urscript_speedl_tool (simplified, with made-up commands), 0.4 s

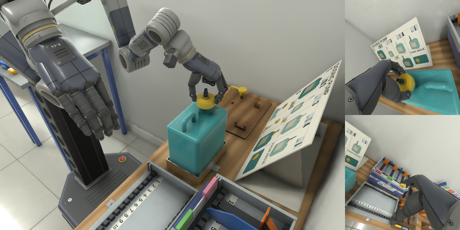R -162 296 357, 0 100 0, 74 0 -67, 96, tips 15 -12 123, 21 106 124, 4 106 125, -13 107 122, -28 104 102. L 74 458 594, 0 100 1, -99 0 11, 47, tips 16 -15 125, 24 -77 125, 6 -76 125, -10 -43 56, -22 -42 51. Base. Camera 694, -3 66 75, 100 5 0

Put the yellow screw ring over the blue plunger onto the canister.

right: speedl(in_tool([0.000, 0.000, 0.000, 0.00, 0.00, 0.00]), a=5)
right: rq_move(0)
right: set_thumb([0.000, 0.000, 0.000])
right: set_index([0.000, 0.000, 0.000])
right: set_middle([0.000, 0.000, 0.000])
right: set_ring([0.000, 0.000, 0.000])
right: set_little([0.000, 0.000, 0.000])
left: speedl(in_tool([0.000, 0.000, 0.023, 0.00, 0.00, 0.00]), a=5)
left: rq_move(171)
left: set_thumb([0.000, 0.000, 0.000])
left: set_index([0.000, 0.000, 0.000])
left: set_middle([0.000, 0.000, 0.000])
left: set_ring([0.000, 0.000, 0.000])
left: set_little([0.000, 0.000, 0.000])
set_base([0.000, 0.000, 0.000])
